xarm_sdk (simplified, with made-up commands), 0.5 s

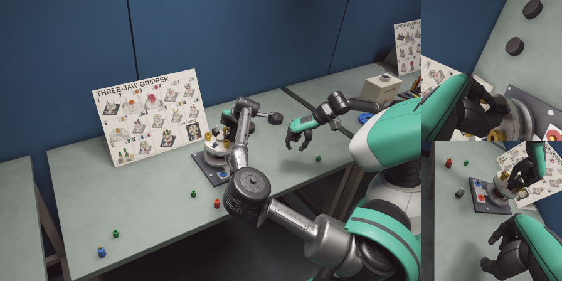R 422 -158 113, 0 0 -100, 87 50 0, 14, tips 15 27 124, 15 68 125, 6 43 74, -10 40 66, -22 39 60. L 630 -36 136, 18 14 -97, -65 76 -1, 5, tips 16 -32 124, 16 -59 125, 7 -45 63, -10 -43 56, -22 -42 51. Base. Camera 107 734 840, 49 -61 -62, -77 -64 2
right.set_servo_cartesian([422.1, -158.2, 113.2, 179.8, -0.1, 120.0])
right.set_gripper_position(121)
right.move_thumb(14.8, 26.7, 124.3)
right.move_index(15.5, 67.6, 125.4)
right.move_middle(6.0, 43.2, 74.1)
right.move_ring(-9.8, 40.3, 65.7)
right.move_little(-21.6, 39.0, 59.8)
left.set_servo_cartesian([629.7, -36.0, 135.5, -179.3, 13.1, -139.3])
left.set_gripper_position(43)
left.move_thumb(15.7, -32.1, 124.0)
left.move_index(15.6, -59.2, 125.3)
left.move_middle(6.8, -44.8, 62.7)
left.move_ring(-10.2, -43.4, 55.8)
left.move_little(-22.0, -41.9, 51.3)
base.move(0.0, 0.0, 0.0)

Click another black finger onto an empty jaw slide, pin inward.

right.set_servo_cartesian([421.9, -158.3, 112.8, 179.8, -0.1, 120.0])
right.set_gripper_position(123)
right.move_thumb(14.8, 26.1, 124.3)
right.move_index(15.3, 67.4, 125.3)
right.move_middle(6.0, 43.1, 74.2)
right.move_ring(-9.9, 40.2, 65.2)
right.move_little(-20.9, 38.9, 59.2)
left.set_servo_cartesian([630.2, -36.1, 141.6, -179.3, 13.1, -139.3])
left.set_gripper_position(100)
left.move_thumb(16.6, -26.8, 124.2)
left.move_index(15.6, -65.0, 125.6)
left.move_middle(6.8, -44.8, 63.7)
left.move_ring(-10.3, -43.7, 55.6)
left.move_little(-21.5, -41.4, 51.5)
